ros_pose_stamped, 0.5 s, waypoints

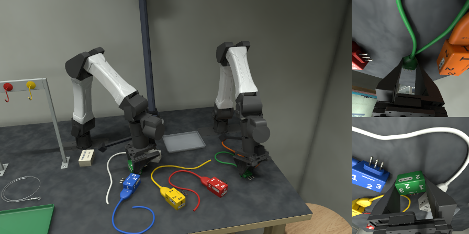R 275 -105 19, -2 7 -100, -97 -25 0, 60. L 371 289 18, 31 6 -95, -32 94 -5, 34. Camera 1129 -90 704, -86 15 -49, 18 98 -1
right_pose: {position: {x: 0.2751, y: -0.1050, z: 0.0194}, orientation: {x: -0.790, y: 0.612, z: 0.028, w: 0.020}}
right_gripper: {position: 0.0598}
left_pose: {position: {x: 0.3714, y: 0.2892, z: 0.0181}, orientation: {x: -0.167, y: 0.973, z: 0.003, w: 0.162}}
left_gripper: {position: 0.0340}

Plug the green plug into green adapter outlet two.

right_pose: {position: {x: 0.2739, y: -0.1021, z: 0.0464}, orientation: {x: -0.779, y: 0.626, z: 0.035, w: 0.019}}
right_gripper: {position: 0.0496}
left_pose: {position: {x: 0.3646, y: 0.2842, z: 0.0529}, orientation: {x: -0.169, y: 0.971, z: -0.002, w: 0.170}}
left_gripper: {position: 0.0239}
